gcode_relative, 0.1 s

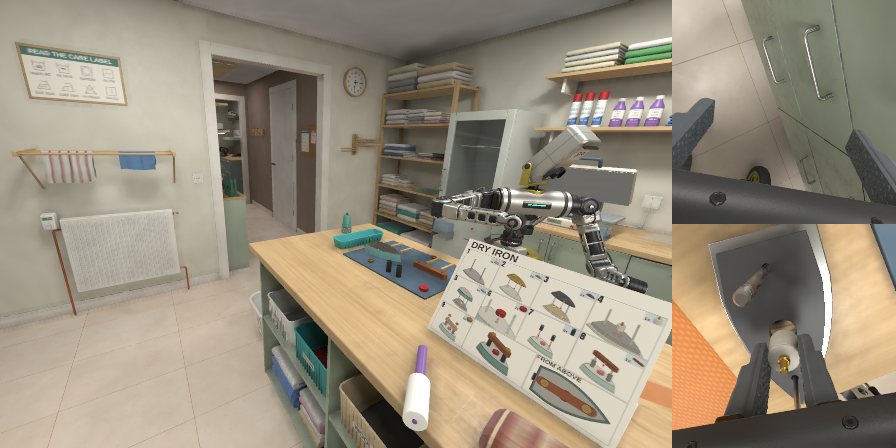R 432 -216 968, 0 0 -100, -89 -46 0, 23. L 445 195 762, 29 -30 -91, 19 -91 36, 110. Base. Camera 1513 -686 1440, -94 -16 -29, -18 98 4

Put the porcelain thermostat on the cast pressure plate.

T1 G91 G1 X0.1 Y0.1 Z-1.3 A0.0 B0.0 C0.0 S8.5
